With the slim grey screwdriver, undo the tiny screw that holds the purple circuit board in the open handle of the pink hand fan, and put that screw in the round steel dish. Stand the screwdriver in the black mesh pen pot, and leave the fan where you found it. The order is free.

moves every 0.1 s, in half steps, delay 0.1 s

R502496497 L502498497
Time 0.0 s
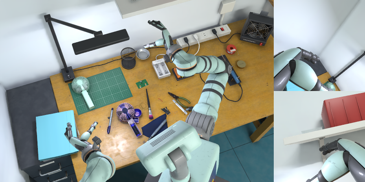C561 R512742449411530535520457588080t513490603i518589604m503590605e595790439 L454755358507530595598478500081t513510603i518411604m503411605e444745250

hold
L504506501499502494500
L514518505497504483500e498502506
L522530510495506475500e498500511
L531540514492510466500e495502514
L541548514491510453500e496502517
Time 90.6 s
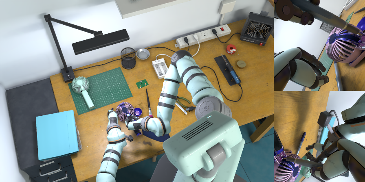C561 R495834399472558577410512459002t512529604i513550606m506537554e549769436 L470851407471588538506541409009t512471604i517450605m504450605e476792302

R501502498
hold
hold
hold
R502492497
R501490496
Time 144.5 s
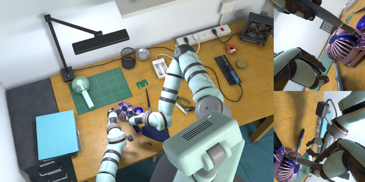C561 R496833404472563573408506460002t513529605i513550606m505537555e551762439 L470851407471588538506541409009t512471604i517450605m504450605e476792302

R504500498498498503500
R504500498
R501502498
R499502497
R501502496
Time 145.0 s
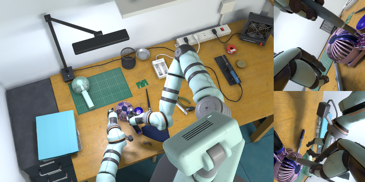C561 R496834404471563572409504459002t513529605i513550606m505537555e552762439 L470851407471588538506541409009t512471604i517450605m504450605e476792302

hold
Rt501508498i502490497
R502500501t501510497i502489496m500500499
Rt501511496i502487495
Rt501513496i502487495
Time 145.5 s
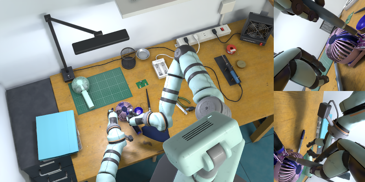C561 R496835404471563572409504459002t512529605i513549606m505537555e552763439 L470851407471588538506541409009t512471604i517450605m504450605e476792302

Rt502514495i503486494m500501499
Rt502515495
R501498498
R501494498
R501492498i501486495
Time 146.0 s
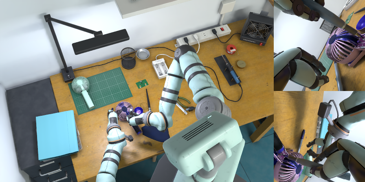C561 R496835404471563572409504459002t512529605i515548605m505538553e552763439 L470851407471588538506541409009t512471604i517450605m504450605e476792302

R502490497t502513496i500488496
R502488497t503509498i500492498
Rt503508498i501493498
R501494496m500499501
Rt501507498
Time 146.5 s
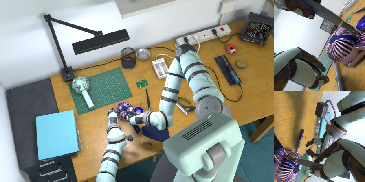C561 R496833404471563572409504459002t513529605i513549606m505538553e553762439 L470851407471588538506541409009t512471604i517450605m504450605e476792302

hold
R501498498
hold
R501500498499500502500
R501504498
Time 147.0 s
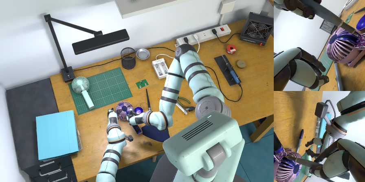C561 R496833404471563572409504459002t513528605i513549606m505537554e553762439 L470851407471588538506541409009t512471604i517450605m504450605e476792302

R501504498499500502500
R501502498
R501502498
R499502497
Rt501508498i501492497m500500501
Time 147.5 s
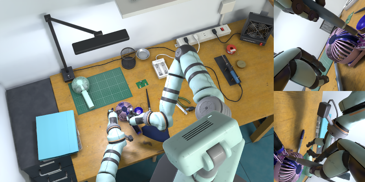C561 R496835404470564571409502459002t512529605i513549606m505537554e553763439 L470851407471588538506541409009t512471604i517450605m504450605e476792302

Rt502510497i502490496m500501500
Rt502511497i502489496
Rt503512496i502488496m500500499
Rt503514495i502486495m500500499
Rt503515495
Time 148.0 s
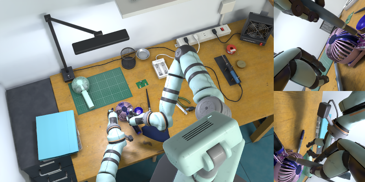C561 R496835404470564571409502459002t512529605i514549606m505538554e553763439 L470851407471588538506541409009t512471604i517450605m504450605e476792302

Ri502485494
R503498499
R501494498e494490501
R501490498
R501488498t502513496i502487496
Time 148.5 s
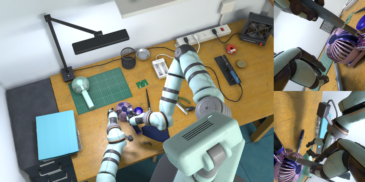C561 R496834404470564571409502459001t512529605i513549605m505538553e552762439 L470851407471588538506541409009t512471604i517450605m504450605e476792302

R501490496t502509497i502491497m500500499
R501492496t501507498i501493498m501500500
Rm500500501
hold
hold
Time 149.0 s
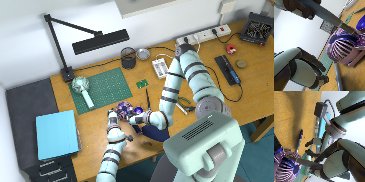C561 R496833404470564571409503459002t513528605i513549606m506538553e552761439 L470851407471588538506541409009t512471604i517450605m504450605e477792302

R501500498500498500500
R501504498
R502504497
R502502497
R501502498
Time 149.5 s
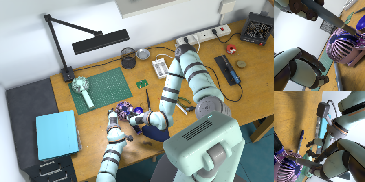C561 R496834404469564571409502459002t513528605i513549606m505538554e552762439 L470851407471588538506541409009t512471604i517450605m504450605e477792302

R501502498
hold
R501500498t502509497i501491497
Rt503510497i502490496
Rt503512497i502488496
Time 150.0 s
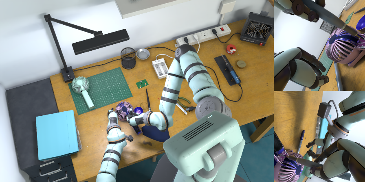C561 R496835404469564571409502458002t512529604i513549606m505538554e552762439 L470851407471588538506541409009t512471604i517450605m504450605e477792302

Rt502513496i502487495m500500499
Rt502514495i502486495
Rt503515495
hold
Rt503514495
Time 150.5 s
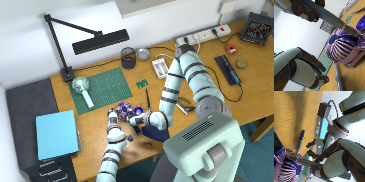C561 R496835404469564571409502458001t512529604i513549606m505538553e552762439 L470851407471588538506541409009t512471604i517450605m504450605e477792302

hold
hold
hold
hold
hold
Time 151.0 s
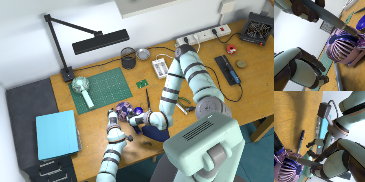C561 R496835404469564571409502458001t512530604i513549606m505538553e552762439 L470851407471588538506541409009t512471604i517450605m504450605e477792302

hold
Re522516503
Re545532504
Re552538502
Re553540497
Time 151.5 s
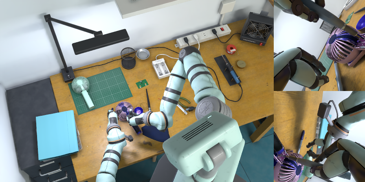C561 R496835404470564571409503459001t512530604i513549606m505538553e557766439 L470851407471588538506541409009t512471604i517450605m504450605e476792302

Re552540494
R501500498500496500500e547530495
R502500497500488500500e532508500
R504500498501480498500
R503500499502470497500
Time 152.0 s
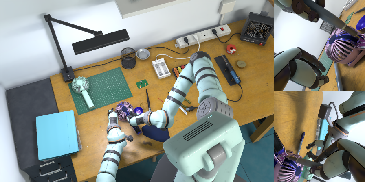C561 R496835404466564569412503453001t512530604i513549606m505538553e569773438 L470851407471588538506541409009t512471604i517450605m504450605e476792302

R503500502502464497500
R505498503501464496500
R503498502501462496500
R503500502501462496500
R505500503501464496500
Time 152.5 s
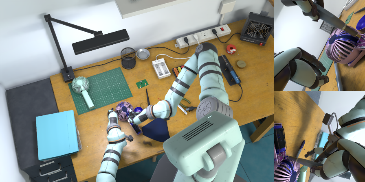C561 R496835404447564555432507427001t512530604i513549606m505538553e573762441 L470851407471588538506541409009t512471604i517450605m504450605e476792302

R503498502501464496500
R502498504502462494500
R501498503501462496500
R501498503501462496500
R502498504501462496500
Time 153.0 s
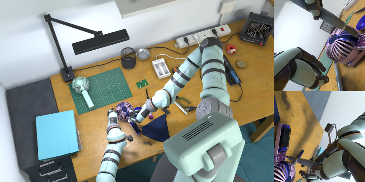C561 R496835404433566534462509408001t512530604i513549606m505538553e577754442 L470851407471588538506541409009t512471604i517450605m504450605e476792302

R502500504501464496500
R502498504502464494500
R501498503502462494500
R501500503501462496500e507526497
R501500503501464496500
